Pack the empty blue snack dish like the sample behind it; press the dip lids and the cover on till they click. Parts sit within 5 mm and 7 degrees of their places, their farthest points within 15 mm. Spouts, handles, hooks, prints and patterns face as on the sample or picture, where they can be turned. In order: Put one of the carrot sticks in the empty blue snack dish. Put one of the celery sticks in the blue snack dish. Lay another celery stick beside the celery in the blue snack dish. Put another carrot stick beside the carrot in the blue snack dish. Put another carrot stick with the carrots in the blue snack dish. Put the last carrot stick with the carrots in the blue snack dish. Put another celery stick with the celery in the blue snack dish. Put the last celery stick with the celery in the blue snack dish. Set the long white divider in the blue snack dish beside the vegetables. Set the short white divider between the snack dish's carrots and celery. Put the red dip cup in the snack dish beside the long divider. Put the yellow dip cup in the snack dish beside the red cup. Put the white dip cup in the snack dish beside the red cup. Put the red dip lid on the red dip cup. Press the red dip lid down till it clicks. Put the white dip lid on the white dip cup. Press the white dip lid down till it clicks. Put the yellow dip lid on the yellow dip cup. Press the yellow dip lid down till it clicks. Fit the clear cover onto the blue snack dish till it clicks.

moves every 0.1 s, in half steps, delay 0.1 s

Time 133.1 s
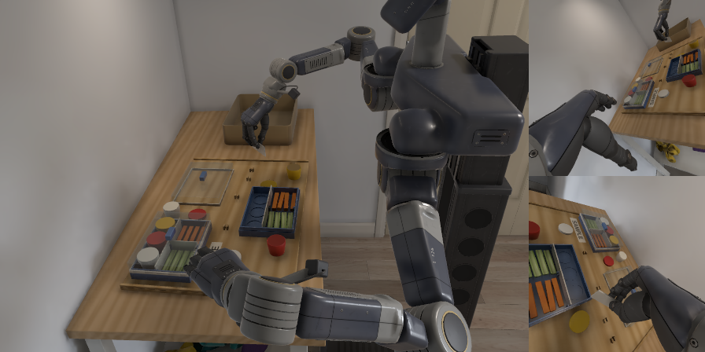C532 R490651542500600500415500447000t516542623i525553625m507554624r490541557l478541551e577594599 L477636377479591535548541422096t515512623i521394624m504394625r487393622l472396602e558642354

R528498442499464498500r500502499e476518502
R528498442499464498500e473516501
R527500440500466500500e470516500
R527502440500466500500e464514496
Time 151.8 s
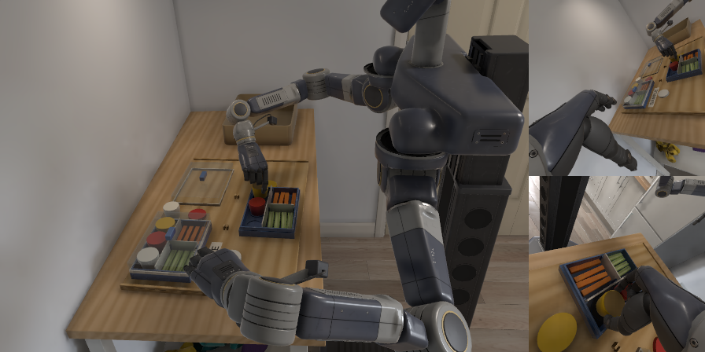C532 R489681525500600501536501407028t515517624i516574625m506545563r490542556l478542551e541622587 L477636376479591535548541422096t515512623i521394624m504394625r487393622l472396602e559642354

R503510501e496502497
Re499504498
hold
hold
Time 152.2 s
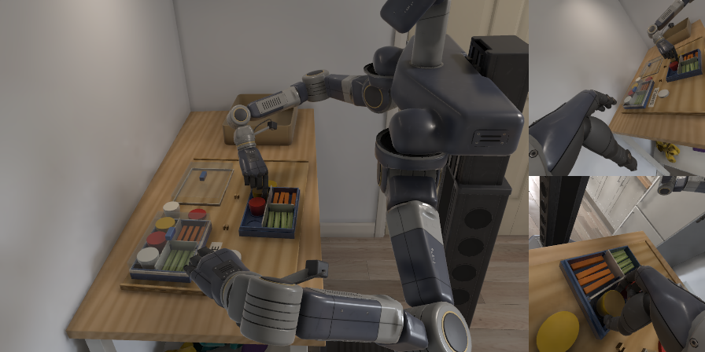C532 R489684525499600501536501407028t515516624i516573625m506545563r490542556l478542551e541623587 L477636376479591535548541422096t515512623i521394624m504394625r487393622l472396602e559642354

Rt501511498i500490498r500501500
Rt500504500i500496500r500501500
Rt500499500i500501500r500499500
R503498501t500498500i501502500r500499500
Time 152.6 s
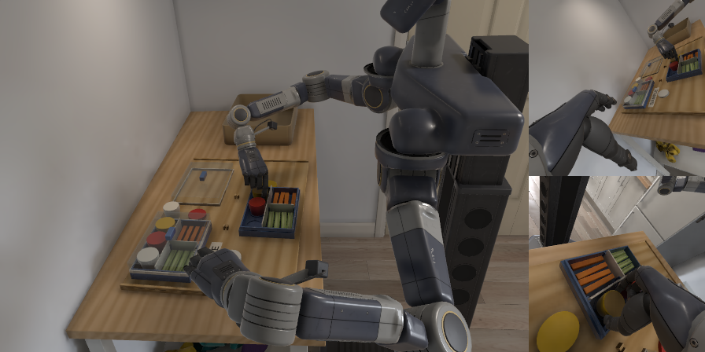C532 R489684525499600501536501407029t515516624i515574625m506545563r490543556l478542551e541623587 L477636376479591535548541422096t515512623i521394624m504394625r487393622l472396602e559642354

R500484500t500497500i501503500
R496470500500502500500t500496500i500504500
R469468494500514500500t500493500i500509500m500499505r500500503l500498504
R442474488500526500500t500495500m500498507r500499503l500499503e467486481
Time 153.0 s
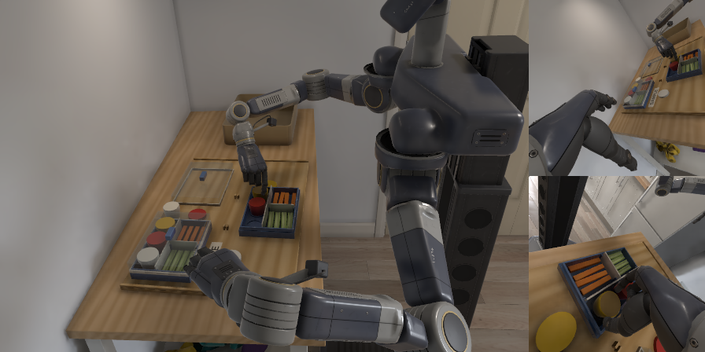C532 R488680525500600501534501406035t515512624i516578625m506545563r490542556l478542551e541622587 L477636376479591535548541422096t515512623i521394624m504394625r487393622l472396602e559642354

R430486487500532500500m500499508r500499507l501498506e463486477
R427494487500536500500i499502500m500500506l500500503e470494477
R432498487500538500500m500500505l500500503e475498479
R437498488499538503500r500499503l500500502e476498481
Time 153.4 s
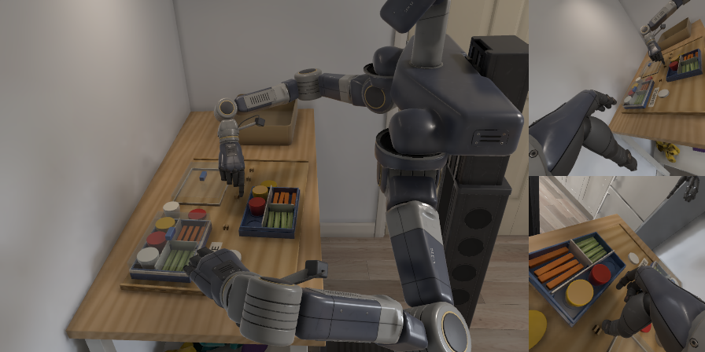C532 R472677522501600501509501400042t515508624i515585625m506544572r490541563l478540556e534620582 L477636376479591535548541422096t515512623i521394624m504394625r487393622l472396602e559642354

R440498489499536503500r500500502e479498482
R442500490499536503500r500500502e479496482
R442500490501538502500l501500501
R442498490500538500500r500500501
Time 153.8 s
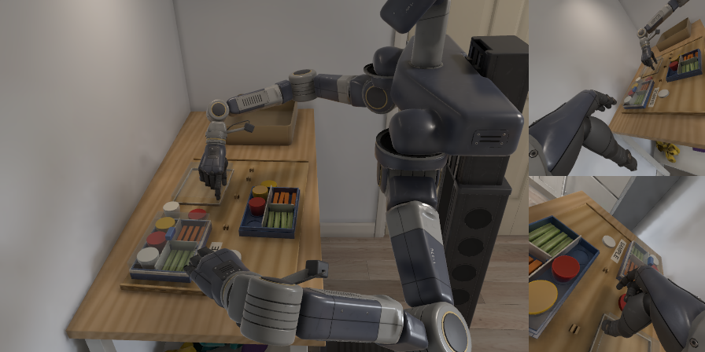C532 R458677519500600500481500402042t515508624i515585625m506543574r490540565l478540558e529619578 L477636376479591535548541422096t515512623i521394624m504394625r487393622l472396602e559642354

R444498489498536501500l500499501
R442498490499536503500l500499501
R442498490501536502500
R442498488501536502500e474486468
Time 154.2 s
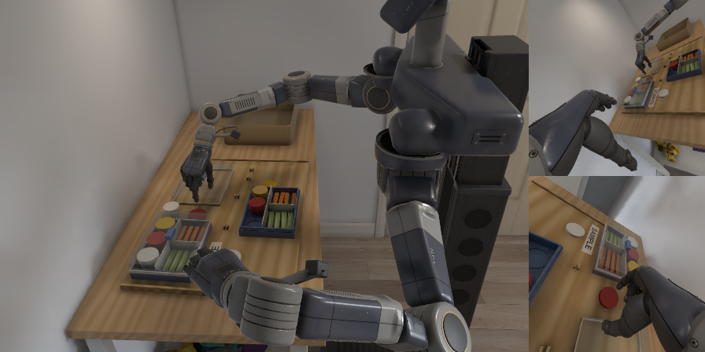C532 R444677516500600500454500411042t515508624i515585625m506543574r490540566l478539559e524618573 L477636376479591535548541422096t515512623i521394624m504394625r487393622l472396602e559642354

R437498488499538503500e469484462
R434498487499538503500
R430500487501536502500
R432504487500532500500
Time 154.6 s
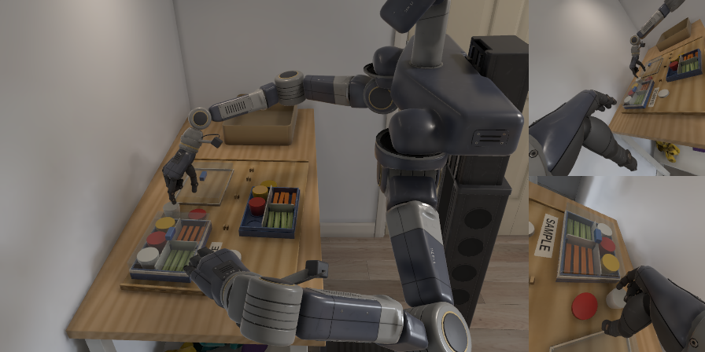C532 R429677513500600500430500428042t515508624i515585625m506543574r490540566l479539560e518615565 L477636376479591535548541422096t515512623i521394624m504394625r487393622l472396602e559642354

R452514491500524500500
R478524496501514502500
R496518502501506502500
R504506503
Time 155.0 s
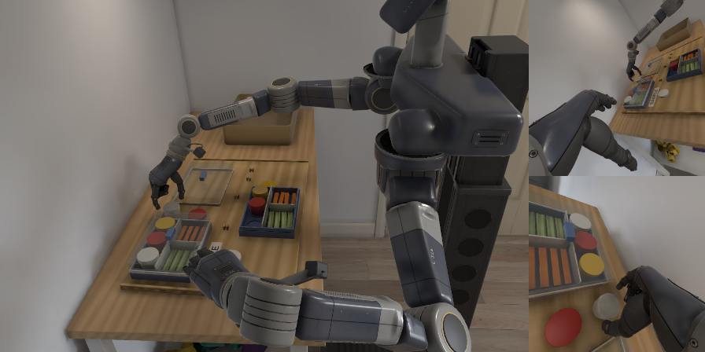C532 R420681511500600500420500440042t515508624i515585625m506543574r490540566l479539560e512617553 L477636376479591535548541422096t515512623i521394624m504394625r487393622l472396602e559642354

hold
hold
R503508501t500504500i500495500
R505516502t500505500
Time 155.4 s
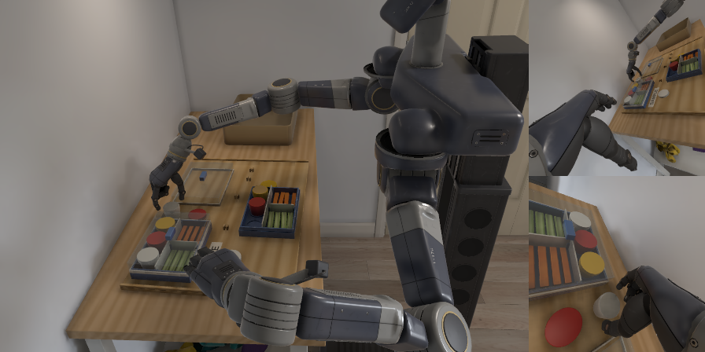C532 R420681511500600500420500440042t515508624i515585625m506543574r490540566l479539560e512617553 L477636376479591535548541422096t515512623i521394624m504394625r487393622l472396602e559642354

R505518502i500495500
R504514503498502501500t500504500i500495500
Rt500503500i500495500
Rt500503500i500495500
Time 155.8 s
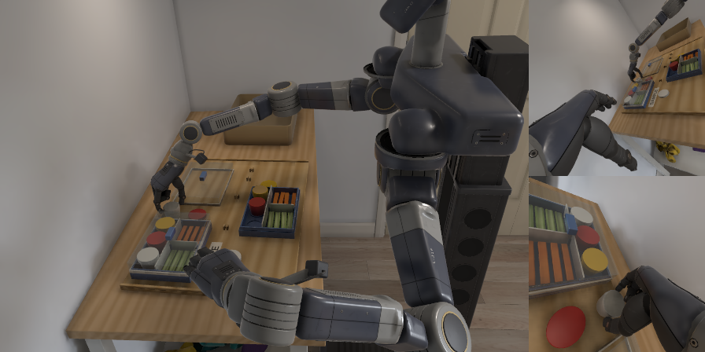C532 R420685511500600500419500441033t515513624i515579625m506543574r490540566l479539560e513620553 L477636376479591535548541422096t515512623i521394624m504394625r487393622l472396602e559642354

Rt500504500i500495500
Rt500504500i501500500
Rt501501500i501498500
R503496501t501507499i501492499m500500499r500500499l500500499
R503484501t501511499i501486498m500500497r500500497l501500497
